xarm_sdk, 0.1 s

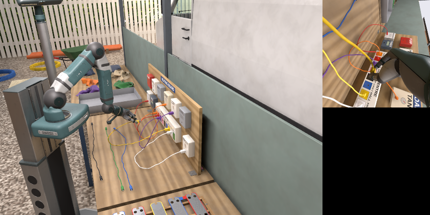R 355 380 176, 75 13 -65, -19 98 -3, 3, tips 16 34 124, 16 60 125, 6 44 63. Base. Camera 939 -1106 964, -24 88 -40, 97 25 -4
arm.set_servo_cartesian([354.5, 380.4, 176.0, -177.7, 49.8, -167.1])
arm.set_gripper_position(25)
arm.move_thumb(15.6, 34.4, 123.9)
arm.move_index(15.7, 60.0, 125.3)
arm.move_middle(6.5, 44.4, 63.0)
base.move(0.0, 0.0, 0.0)

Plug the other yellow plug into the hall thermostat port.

arm.set_servo_cartesian([336.9, 431.0, 195.0, -177.7, 49.8, -162.4])
arm.set_gripper_position(0)
arm.move_thumb(17.3, 51.0, 118.3)
arm.move_index(18.3, 42.2, 118.3)
arm.move_middle(6.4, 44.4, 62.9)
